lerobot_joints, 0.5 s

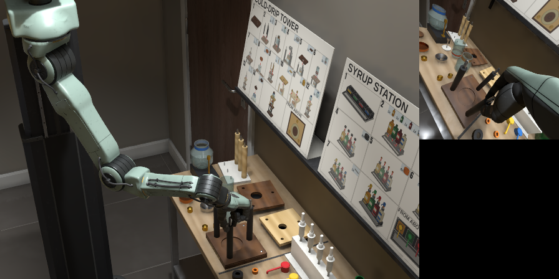R joints -41 26 79 35 -93 -68, 429 463 167, 0 0 -100, -42 91 0, 8, tips 20 36 149, 21 71 150, 8 54 84, -14 50 75. Torso joints 757. Base. Camera 1899 -165 1520, -79 30 -54, 36 93 -1
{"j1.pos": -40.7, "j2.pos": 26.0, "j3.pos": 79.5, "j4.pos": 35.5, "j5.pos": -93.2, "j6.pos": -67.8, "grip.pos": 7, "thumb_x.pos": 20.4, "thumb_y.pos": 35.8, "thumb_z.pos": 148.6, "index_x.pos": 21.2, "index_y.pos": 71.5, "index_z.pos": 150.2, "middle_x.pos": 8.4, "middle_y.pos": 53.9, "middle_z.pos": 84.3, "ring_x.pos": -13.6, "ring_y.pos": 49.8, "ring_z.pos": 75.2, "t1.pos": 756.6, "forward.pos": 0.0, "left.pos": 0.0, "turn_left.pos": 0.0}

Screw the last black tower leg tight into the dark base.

{"j1.pos": -40.7, "j2.pos": 26.0, "j3.pos": 79.7, "j4.pos": 35.4, "j5.pos": -93.4, "j6.pos": -67.7, "grip.pos": 7, "thumb_x.pos": 4.9, "thumb_y.pos": 37.7, "thumb_z.pos": 148.6, "index_x.pos": 36.1, "index_y.pos": 70.8, "index_z.pos": 150.2, "middle_x.pos": 8.4, "middle_y.pos": 53.8, "middle_z.pos": 83.7, "ring_x.pos": -13.6, "ring_y.pos": 49.8, "ring_z.pos": 75.3, "t1.pos": 756.6, "forward.pos": -0.1, "left.pos": 0.0, "turn_left.pos": 0.0}
